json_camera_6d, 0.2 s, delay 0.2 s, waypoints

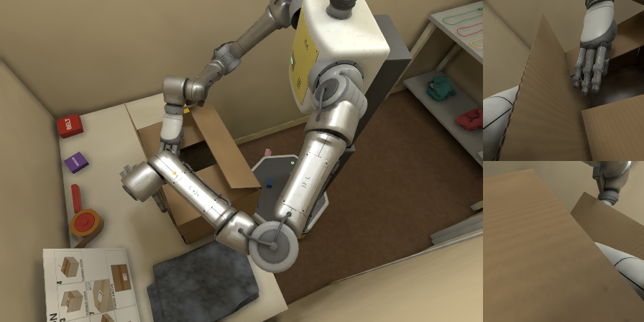R -233 -34 1008, -5 61 79, -19 77 -61, 38, tips 30 104 101, 29 155 105, 4 163 114, -19 156 105. L -289 100 883, 7 57 82, 70 55 -45, 104, tips 6 39 114, 25 -142 112, 6 -142 112, -11 -143 108. Base. Camera 1886, 2 -49 -87
{"right": {"position": [-0.233, -0.034, 1.008], "rotation": [0.981, 0.178, -0.075, -0.187, 0.773, -0.607], "gripper": 0.038, "thumb": [0.030, 0.104, 0.101], "index": [0.029, 0.155, 0.105], "middle": [0.004, 0.163, 0.114], "ring": [-0.019, 0.156, 0.105]}, "left": {"position": [-0.289, 0.100, 0.883], "rotation": [0.711, -0.604, 0.360, 0.699, 0.553, -0.453], "gripper": 0.104, "thumb": [0.006, 0.039, 0.114], "index": [0.025, -0.142, 0.112], "middle": [0.006, -0.142, 0.112], "ring": [-0.011, -0.143, 0.108]}, "base": [0.000, 0.000, 0.000]}

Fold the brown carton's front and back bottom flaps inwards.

{"right": {"position": [-0.233, -0.035, 1.009], "rotation": [0.981, 0.179, -0.075, -0.187, 0.772, -0.607], "gripper": 0.039, "thumb": [0.031, 0.104, 0.102], "index": [0.029, 0.155, 0.105], "middle": [0.004, 0.166, 0.109], "ring": [-0.019, 0.156, 0.105]}, "left": {"position": [-0.272, 0.108, 0.886], "rotation": [0.607, -0.686, 0.402, 0.792, 0.474, -0.386], "gripper": 0.104, "thumb": [0.006, 0.040, 0.114], "index": [0.025, -0.142, 0.112], "middle": [0.006, -0.142, 0.113], "ring": [-0.011, -0.143, 0.109]}, "base": [0.000, 0.000, -0.001]}
